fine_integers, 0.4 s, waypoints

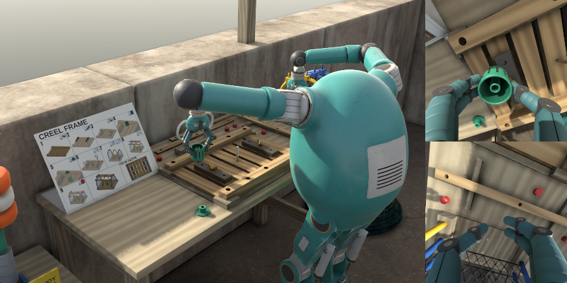R 475 -202 126, 0 0 -100, 79 62 0, 26, tips 0 -22 145, 12 21 146, -12 21 147. L 357 381 121, 1 0 -100, -20 -98 0, 43, tips 0 30 145, 12 -31 146, -12 -30 146. Base. Camera -1063 1175 955, 77 -46 -44, -52 -85 0
47478,-20219,12602,13767,28204,-11,2583,0,-2207,14508,1152,2055,14635,-1151,2117,14674,35684,38066,12116,31206,-3221,98,4329,0,3002,14508,1151,-3096,14645,-1152,-2977,14641,0,0,0

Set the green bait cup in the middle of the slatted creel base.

47485,-20235,12550,13772,28210,-8,2570,0,-2180,14505,1152,2025,14643,-1151,2187,14680,35665,21937,15213,31161,-3197,43,2864,0,1398,14010,1152,-1689,14358,-1151,-1574,14341,-4,3,0
